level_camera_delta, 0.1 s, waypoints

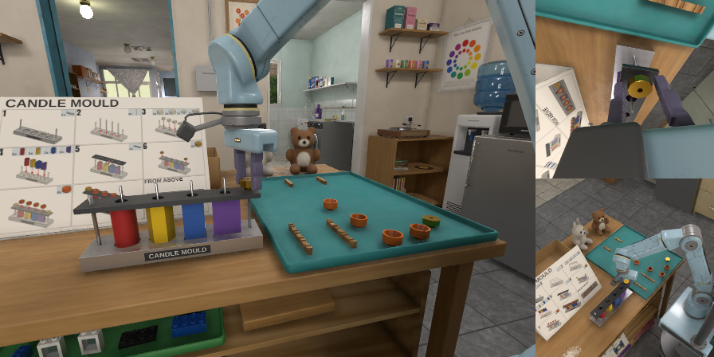R -46 115 451, 0 100 0, 60 0 -80, 38. Base. Camera 232, 0 25 97, 100 1 0

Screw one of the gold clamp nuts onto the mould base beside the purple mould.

R493501490500423500499 B500500500
